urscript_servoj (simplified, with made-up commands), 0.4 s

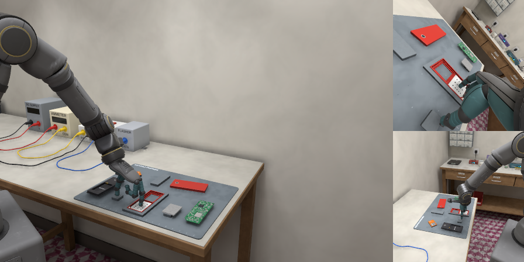R joints 13 21 22 124 124 -45 -58, 425 -22 20, -5 13 -99, 34 -93 -14, 48, tips 12 -2 104, 12 81 104, 5 36 62. Torso joints 477. Base. Camera 31 -692 447, 67 68 -28, 72 -70 2
servoj([0.2208, 0.3608, 0.3909, 2.1704, 2.1630, -0.7902, -1.0126])
rq_move(104)
set_thumb([0.012, -0.002, 0.104])
set_index([0.012, 0.081, 0.104])
set_middle([0.005, 0.036, 0.062])
set_torso([0.477])
set_base([0.000, 0.000, 0.0000])

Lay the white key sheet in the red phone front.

servoj([0.2508, 0.3241, 0.3933, 2.1522, 2.1932, -0.8068, -1.0823])
rq_move(120)
set_thumb([0.012, 0.002, 0.099])
set_index([0.012, 0.074, 0.097])
